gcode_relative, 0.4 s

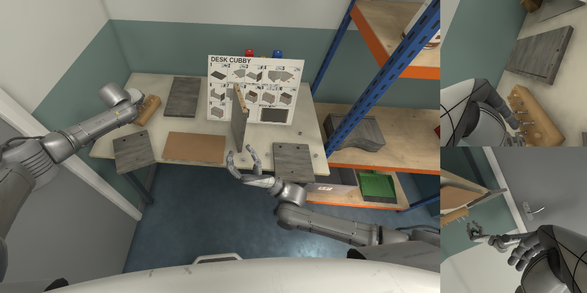R 495 -109 992, 84 28 46, -22 96 -18, 45, tips 14 20 134, 25 81 135, 6 81 135, -11 83 132. L 818 320 911, 21 36 -91, -87 50 0, 5, tips 16 -35 134, 17 -65 136, 7 -47 80, -11 -43 71. Base. Head -5 56. Camera 126 -6 1585, 56 -5 -83, -9 -100 0

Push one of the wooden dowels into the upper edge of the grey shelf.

T1 G91 G1 X34.0 Y-16.4 Z-34.4 A2.5 B15.2 C-5.3 S45.5
T2 G91 G1 X0.0 Y0.0 Z0.0 A0.0 B0.0 C0.0 S5.1
